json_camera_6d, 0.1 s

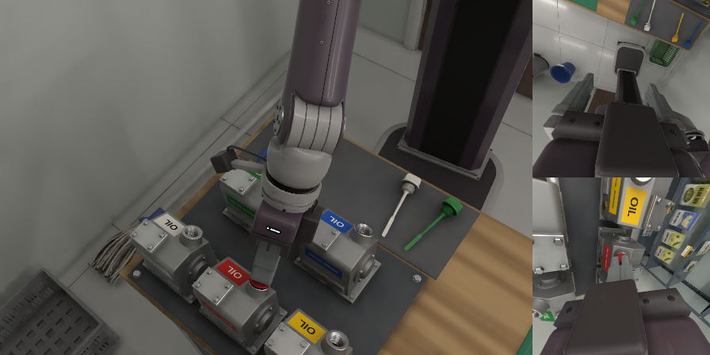R -3 121 682, -22 80 55, -26 50 -83, 4. L 347 -248 521, 10 54 84, -85 -39 35, 94. Camera 771, -10 -54 -84
{"right": {"position": [-0.003, 0.121, 0.682], "rotation": [0.941, 0.325, -0.099, -0.259, 0.498, -0.828], "gripper": 0.004}, "left": {"position": [0.347, -0.248, 0.521], "rotation": [-0.518, 0.745, -0.419, -0.850, -0.394, 0.350], "gripper": 0.094}}

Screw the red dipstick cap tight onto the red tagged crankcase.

{"right": {"position": [-0.003, 0.121, 0.681], "rotation": [0.703, 0.528, -0.477, -0.674, 0.281, -0.683], "gripper": 0.000}, "left": {"position": [0.348, -0.248, 0.521], "rotation": [-0.519, 0.745, -0.420, -0.850, -0.394, 0.350], "gripper": 0.094}}
